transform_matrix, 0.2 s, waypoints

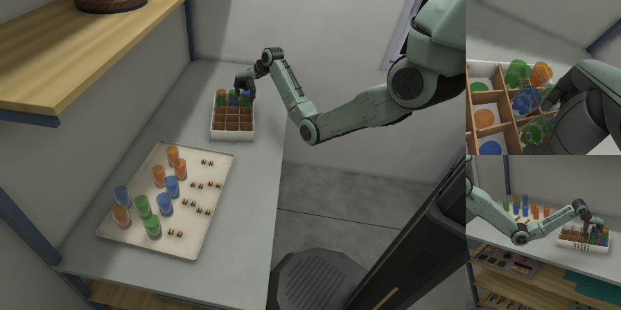R 743 -183 107, 1 -2 -100, 100 -4 1, 38, tips 19 16 149, 20 95 150, 8 52 88, -13 49 78. Base. Camera -2 673 817, 50 -52 -69, -72 -70 1
matrix: 0.042 0.999 0.008 0.743 0.999 -0.042 -0.015 -0.183 -0.015 0.008 -1.000 0.107; gripper: 0.038; thumb: 0.019 0.016 0.149; index: 0.020 0.095 0.150; middle: 0.008 0.052 0.088; ring: -0.013 0.049 0.078
base: 0.000 0.000 0.000

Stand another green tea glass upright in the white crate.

matrix: 0.041 0.999 0.004 0.721 0.999 -0.041 -0.016 -0.089 -0.016 0.004 -1.000 0.117; gripper: 0.036; thumb: 0.019 0.017 0.149; index: 0.020 0.094 0.150; middle: 0.008 0.053 0.089; ring: -0.013 0.048 0.079
